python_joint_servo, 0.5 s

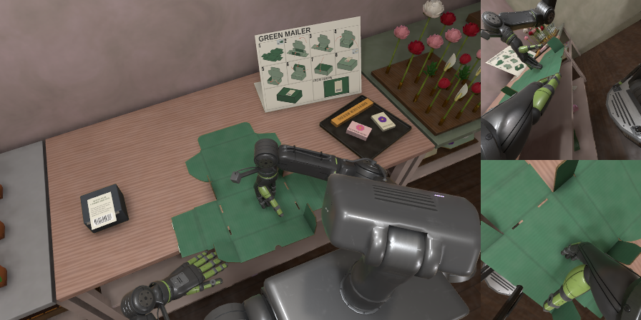R joints 58 12 -61 89 61 -111 56, 389 -14 873, -66 -12 -74, 73 12 -67, 96, tips 15 -12 123, 21 104 124, 4 103 125, -13 106 122, -28 105 102. L joints -26 35 22 122 87 -82 -66, 263 266 808, 6 -22 -97, -33 91 -23, 27, tips 55 -104 75, 26 -141 100, 5 -151 105, -18 -145 98, -39 -121 88. Torso joints 408. Base. Camera -68 207 1806, 58 -17 -80, -35 -93 -6
right.servo_j([1.008, 0.204, -1.071, 1.562, 1.068, -1.944, 0.980])
right.gripper.move(0.096)
right.move_thumb(0.015, -0.012, 0.123)
right.move_index(0.021, 0.104, 0.124)
right.move_middle(0.004, 0.103, 0.125)
right.move_ring(-0.013, 0.106, 0.122)
right.move_little(-0.028, 0.105, 0.102)
left.servo_j([-0.461, 0.606, 0.388, 2.129, 1.519, -1.430, -1.148])
left.gripper.move(0.027)
left.move_thumb(0.055, -0.104, 0.075)
left.move_index(0.026, -0.141, 0.100)
left.move_middle(0.005, -0.151, 0.105)
left.move_ring(-0.018, -0.145, 0.098)
left.move_little(-0.039, -0.121, 0.088)
torso.move(0.408)
base.move(0.000, 0.000, 0.000)

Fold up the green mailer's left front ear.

right.servo_j([0.989, 0.198, -1.080, 1.518, 1.084, -1.937, 0.957])
right.move_thumb(0.016, -0.012, 0.123)
right.move_index(0.024, 0.107, 0.123)
right.move_middle(0.001, 0.125, 0.120)
right.move_ring(-0.012, 0.113, 0.119)
right.move_little(-0.028, 0.104, 0.103)
left.servo_j([-0.267, 0.640, 0.159, 2.180, 1.478, -1.458, -1.031])
left.gripper.move(0.029)
left.move_thumb(0.055, -0.104, 0.074)
left.move_index(0.027, -0.143, 0.097)
left.move_middle(0.004, -0.154, 0.100)
left.move_ring(-0.018, -0.144, 0.098)
left.move_little(-0.040, -0.122, 0.086)
torso.move(0.407)
